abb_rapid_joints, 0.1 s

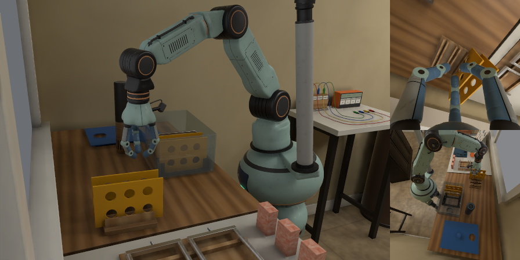R joints -36 26 81 -7 67 -66, 442 310 172, 0 -2 -100, -25 97 -2, 22, tips 0 -19 147, 16 10 146, -17 9 146. Torso joints 252. Base. Camera 384 1204 553, -10 -94 -33, -99 10 4
MoveAbsJ [-35.8,25.9,80.7,-6.9,67.0,-66.4], vmax, fine, tool0;
g_MoveTo 22.4;
Set_thumb [0.0,-19.3,146.8];
Set_index [16.5,9.9,146.2];
Set_middle [-16.6,9.4,146.3];
Set_torso [252.4];
Set_base [0.0,0.0,0.0];

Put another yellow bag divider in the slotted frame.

MoveAbsJ [-37.6,33.0,69.8,-5.8,70.4,-65.7], vmax, fine, tool0;
g_MoveTo 22.6;
Set_thumb [0.0,-19.1,146.8];
Set_index [16.5,10.0,146.2];
Set_middle [-15.9,8.8,146.2];
Set_base [0.0,-0.1,0.0];
